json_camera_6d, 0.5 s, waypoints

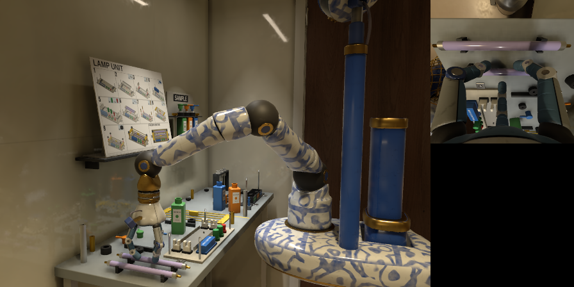R -183 306 943, 0 100 8, -63 -7 77, 45, tips 0 -31 147, 27 15 147, -26 15 146. Base. Camera 430, 0 -100 -8
{"arm": {"position": [-0.183, 0.306, 0.943], "rotation": [-0.774, 0.049, -0.631, -0.633, -0.068, 0.771], "gripper": 0.045, "thumb": [0.000, -0.031, 0.147], "index": [0.027, 0.015, 0.147], "middle": [-0.026, 0.015, 0.146]}, "base": [0.000, 0.000, 0.000]}

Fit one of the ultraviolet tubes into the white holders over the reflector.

{"arm": {"position": [-0.182, 0.325, 0.945], "rotation": [-0.774, 0.050, -0.631, -0.633, -0.068, 0.771], "gripper": 0.045, "thumb": [0.000, -0.031, 0.147], "index": [0.027, 0.015, 0.147], "middle": [-0.027, 0.015, 0.147]}, "base": [0.000, 0.000, 0.000]}
